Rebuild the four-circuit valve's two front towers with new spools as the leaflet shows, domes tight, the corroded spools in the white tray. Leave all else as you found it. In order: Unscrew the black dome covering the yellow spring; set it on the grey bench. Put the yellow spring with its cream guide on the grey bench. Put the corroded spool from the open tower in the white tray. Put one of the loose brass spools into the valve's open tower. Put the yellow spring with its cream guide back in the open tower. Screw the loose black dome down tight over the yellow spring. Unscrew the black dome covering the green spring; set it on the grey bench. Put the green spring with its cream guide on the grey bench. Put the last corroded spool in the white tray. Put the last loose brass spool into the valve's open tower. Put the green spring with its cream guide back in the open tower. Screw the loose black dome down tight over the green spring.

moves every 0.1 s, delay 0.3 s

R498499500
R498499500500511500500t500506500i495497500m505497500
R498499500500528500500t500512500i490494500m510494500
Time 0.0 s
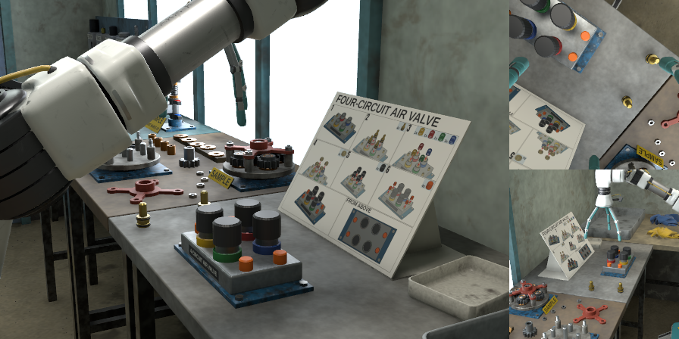C514 R488546541500600500451500587175t500404700i583548700m417548700e513487454

R499499500500542500500t500512500i490494500m510494500e493486496
R499499500500550500500t500511500i491495500m509495500
R499499501500552500500t500511500i490495500m510495500
R499499501500553500500t500511500i490495500m510495500
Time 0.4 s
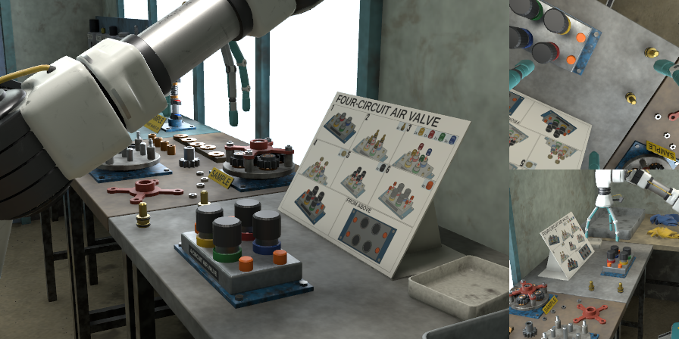C514 R487546541500600500474500597157t500415700i574542700m426542700e512485453

R499502497500547500500t500511500i491495500m509495500e492485494
R498505490500538500500t500511500i491494500m509494500
R498508484500529500500t500511500i491494500m509494500
R498510481500525500500t500511500i490494500m510494500
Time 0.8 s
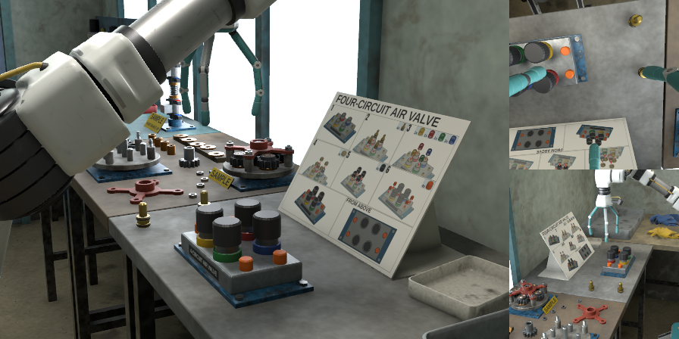C514 R488546541500600500533500594130t500429700i562536700m438536700e509479451

R498511481500523500500t500511500i490494500m510495500
R498511481500522500500t500511500i490494500m510494500e502492483
R497511481500522500500t500511500i490494500m510494500
R498511481500522500500t500512500i490494500m510494500
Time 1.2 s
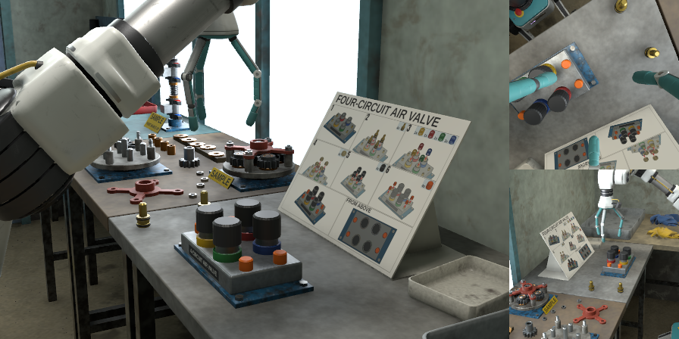C514 R487549535500600500561500579101t500444700i550529700m450529700e510476446

R497511481500522500500t500512500i490494500m510494500
R498511481500522500500t500501500i499499500m501499500
R498511481499522500500t500513498i483491497m517490497
R498511481499523500500t500504500i497499500m503499500e498491485
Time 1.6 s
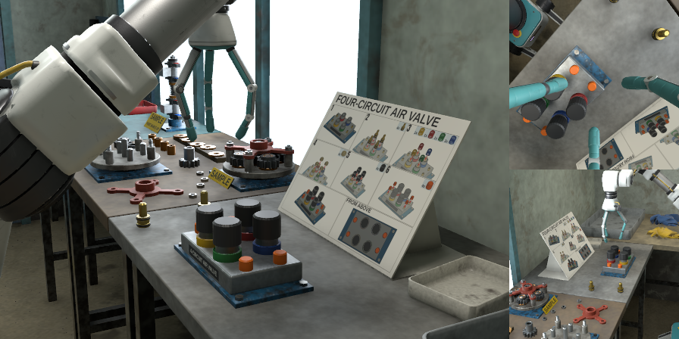C514 R487553528500600500580500561071t500459700i537521700m463521700e510473439

R498511481500523500500i497498500m503498500
R497510481500522500500
R497511481500522500500
R498511481500522500500
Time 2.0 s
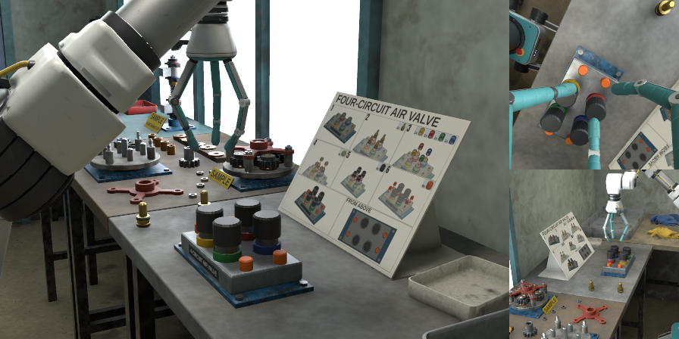C514 R487557522500600500593500537056t500466700i530518699m470517699e509469434

R498511481500522500500
R498510481500522500500e493490486
R498511481499523500500e493490487
R498513482499523500500
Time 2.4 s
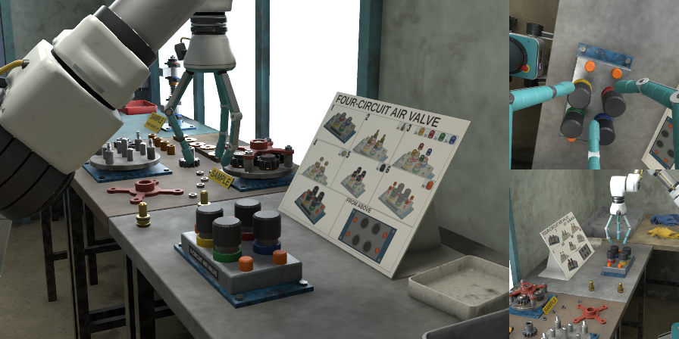C514 R486561515500600500599500512058t500465700i531517699m469517699e508467429

R498514485500522499500
R498516487500522499500
R498518490500522500500
R498519493500521500500
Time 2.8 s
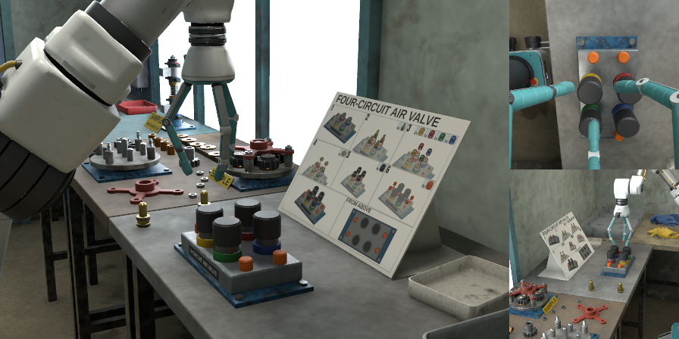C514 R486566509500600500599500486058t500465700i531517699m469517699e506463425

R499515497500517500500
R499509499
hold
hold
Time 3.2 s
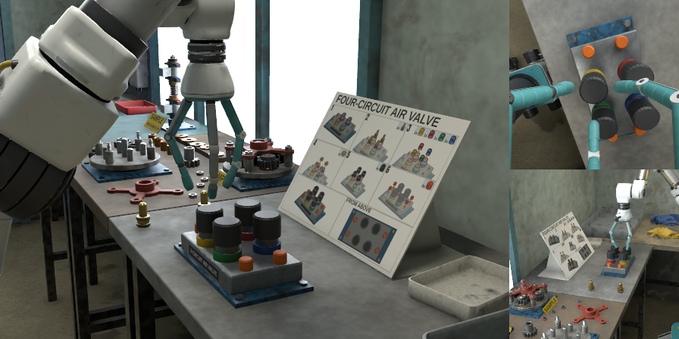C514 R486572506500600500593500462058t500465700i531517699m469517699e504462425

hold
hold
hold
R498499500
R497498501
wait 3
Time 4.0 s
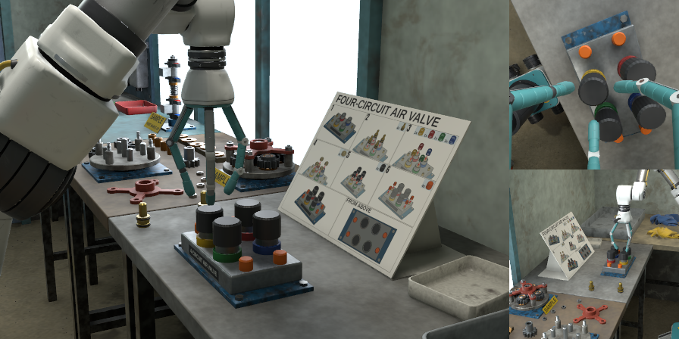C514 R486573506500600500591500459058t500465700i531517699m469517699e503461425

R498500500500501500500
R498505501500508500500e495497504
R498510501500515500500
R499514501500521500500
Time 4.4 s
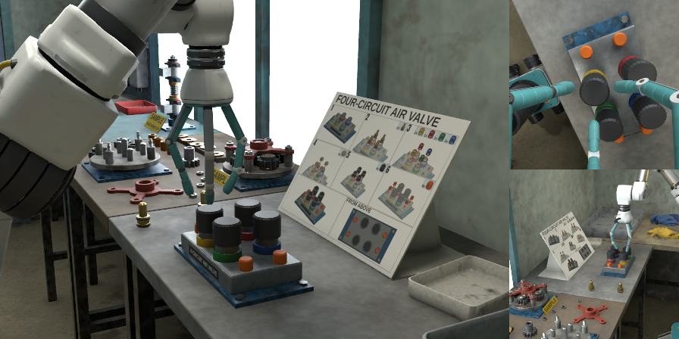C514 R486573506500600500591500459058t500465700i531517699m469517699e503461425

R499515501500523499500
R499515500500523499500
R498514500500521500500
R498509500500515500500
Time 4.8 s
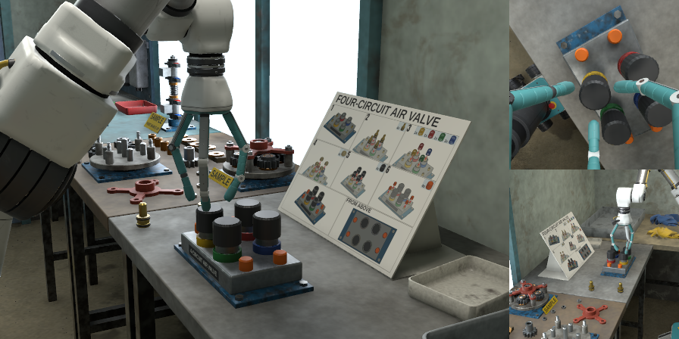C514 R486577506500600500581500441058t500465700i531517699m469517699e500459428

R499504500
hold
hold
hold
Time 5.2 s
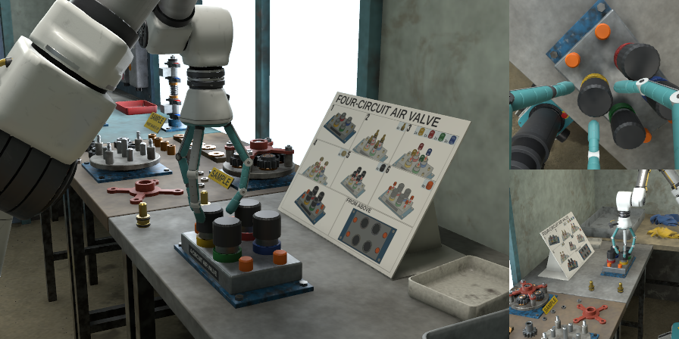C514 R486581506500600500568500427058t500465700i531517699m469517699e497458431

Rt500506500i495498500m505498500
Rt500511500i490495500m510495500
Rt500509498i490494498m510494498
Rt500501500i499500500m501500500
Rt500507498i492495498m507496498
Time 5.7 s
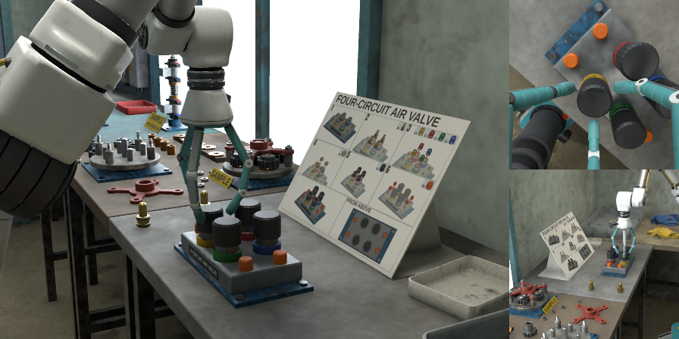C514 R486581506500600500568500426052t500468700i528516699m472516699e497458431

Rt500521494i476486492m524487492
Rt500533488i461477483m539478483
Rt500535487i458475480m542476480
R499499500500494500500
R499499500500485500500t500533488
R499499500500470500500e517512495
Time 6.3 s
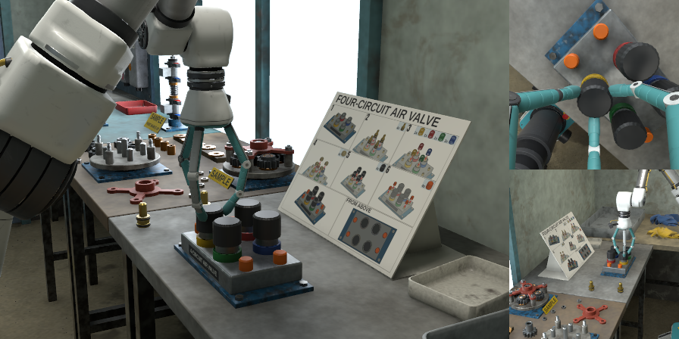C514 R486581506500600500568500426038t500476698i523513699m478513699e497458431

R498499500500453500500m544479480
R498499499500440500500i463471481m546483480
R499499500500434500500i465465480m547487480e534529492
R500498500500432500500i471459481m548492481
